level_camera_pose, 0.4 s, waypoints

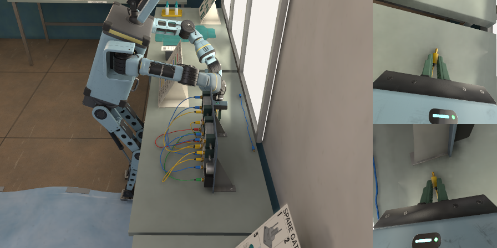R 193 1198 1600, -4 77 -64, -100 0 6, 12. L 196 1198 2098, 2 76 65, 100 0 -3, 12. Base. Camera 1218, 1 61 80, 100 -1 0
R548800650496577436400500506012 L549800774502576565600500497012 B500500500

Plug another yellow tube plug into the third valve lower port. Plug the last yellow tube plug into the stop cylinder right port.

R547769654523577440406501465000 L545770758526576560591500460000
